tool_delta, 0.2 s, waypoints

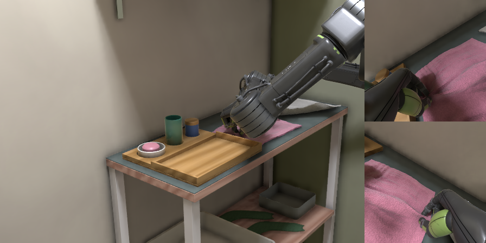R 311 523 1535, -12 98 -13, -72 1 69, 0, tips 16 41 122, 17 58 123, 6 44 64, -9 40 57, -21 40 52. L 170 522 1389, 13 98 12, 72 -1 -69, 0, tips 16 -40 122, 16 -57 124, 6 -44 64, -10 -41 58, -21 -40 52. Base. Camera 544, -1 33 95, 100 4 0

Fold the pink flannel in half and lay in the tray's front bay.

R504500476t500512496i502488496m500500499r499501499l500501499 L504500475t501487495i502513495m500499499r499500500l500499499 B500500500
